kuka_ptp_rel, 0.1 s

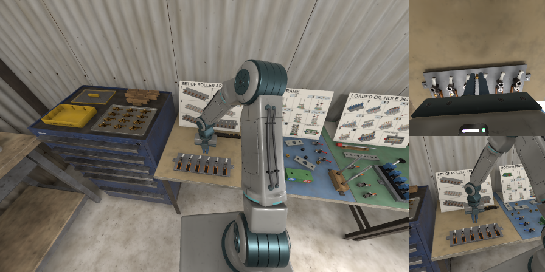R joints 5 39 22 114 -27 31 48, 510 101 65, 0 0 -100, -21 -98 0, 7. Torso joints 550. Base. Head -4 48. Camera 2 145 757, 67 -5 -74, -7 -100 0

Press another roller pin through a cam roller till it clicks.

PTP_REL {A1 -2.04, A2 -0.54, A3 -0.53, A4 1.62, A5 -0.04, A6 -1.26, A7 2.00}
GRIP(4.3)
